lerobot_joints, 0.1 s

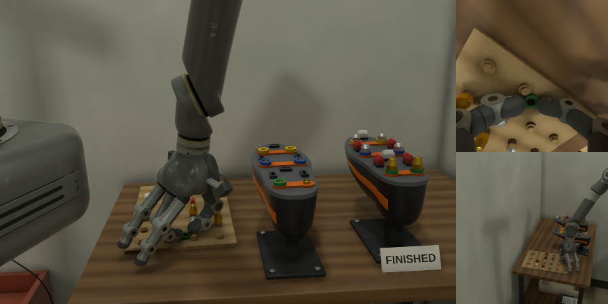R joints 30 56 32 115 -57 26 -123, 520 37 15, 0 16 -99, -91 41 7, 14, tips 0 -21 158, 30 114 165, 0 16 160, -30 113 165. Torso joints 791. Base. Camera -159 -379 427, 86 40 -30, 41 -91 -3
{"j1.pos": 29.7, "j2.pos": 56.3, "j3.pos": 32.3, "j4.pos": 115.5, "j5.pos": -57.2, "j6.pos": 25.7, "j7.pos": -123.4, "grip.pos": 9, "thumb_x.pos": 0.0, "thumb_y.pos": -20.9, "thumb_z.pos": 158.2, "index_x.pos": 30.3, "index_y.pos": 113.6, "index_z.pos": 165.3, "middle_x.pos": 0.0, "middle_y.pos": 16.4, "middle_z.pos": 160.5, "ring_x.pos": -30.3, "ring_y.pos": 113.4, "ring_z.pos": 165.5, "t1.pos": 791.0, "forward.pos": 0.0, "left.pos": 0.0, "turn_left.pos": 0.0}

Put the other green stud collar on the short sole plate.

{"j1.pos": 30.1, "j2.pos": 55.7, "j3.pos": 32.9, "j4.pos": 115.8, "j5.pos": -56.9, "j6.pos": 26.2, "j7.pos": -123.8, "grip.pos": 0, "thumb_x.pos": 0.0, "thumb_y.pos": -18.0, "thumb_z.pos": 157.2, "index_x.pos": 30.3, "index_y.pos": 111.7, "index_z.pos": 166.8, "middle_x.pos": 0.0, "middle_y.pos": 13.3, "middle_z.pos": 158.3, "ring_x.pos": -30.3, "ring_y.pos": 111.5, "ring_z.pos": 166.9, "t1.pos": 791.2, "forward.pos": -0.1, "left.pos": 0.0, "turn_left.pos": 0.0}
